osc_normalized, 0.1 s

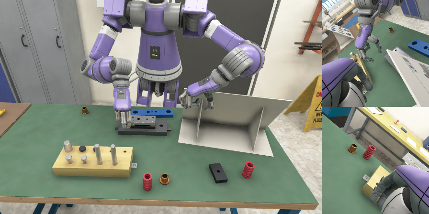R 459 -29 98, 0 -1 -100, 96 29 0, 39, tips 15 20 124, 24 73 125, 7 73 125, -10 40 66. L 459 240 199, 0 0 -100, -9 100 0, 35, tips 15 -13 110, 15 -81 111, 7 -44 75, -10 -41 66. Base. Camera 1127 222 632, -83 -14 -55, -18 98 3

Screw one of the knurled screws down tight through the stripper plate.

[0.124, -0.072, 0.010, 0.005, 0.001, 0.037, 0.30, 0.002, -0.014, 0.003, 0.000, 0.000, 0.000, 0.000, 0.000, 0.000, 0.000, -0.008, 0.000, 0.000, 0.000, 0.000, 0.000, 0.000, 0.000, 0.27, 0.000, 0.000, 0.000, 0.000, 0.000, 0.000, 0.000, 0.000, 0.000, 0.000, 0.000, 0.000, 0.000, 0.000, 0.000]
